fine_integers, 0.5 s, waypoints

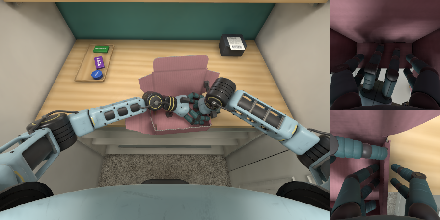R 436 -174 31, 27 -5 -96, 13 -99 9, 25, tips 18 -21 131, 19 21 131, -19 21 131, -19 -21 131. L 427 -152 59, 8 -90 -43, 100 9 0, 88, tips 19 52 131, 19 -52 132, -19 -52 131, -19 52 131. Base. Head 0 60. Camera 115 2 585, 51 0 -86, 0 -100 0
43564,-17410,3150,30381,2239,4140,2502,1837,-2058,13090,1857,2063,13123,-1857,2062,13104,-1857,-2094,13103,42652,-15225,5945,14445,15832,-9109,8780,1884,5192,13094,1857,-5208,13155,-1857,-5169,13076,-1857,5187,13123,0,0,0,-14,10400

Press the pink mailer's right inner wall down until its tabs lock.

43669,-17172,2746,30394,2214,4114,1525,1837,-1558,13090,1857,1537,13123,-1857,1564,13104,-1857,-1606,13109,42717,-15197,5077,14746,16162,-8911,8741,1885,5210,13099,1857,-5222,13159,-1857,-5090,13169,-1857,4888,13195,3,0,0,-12,10395
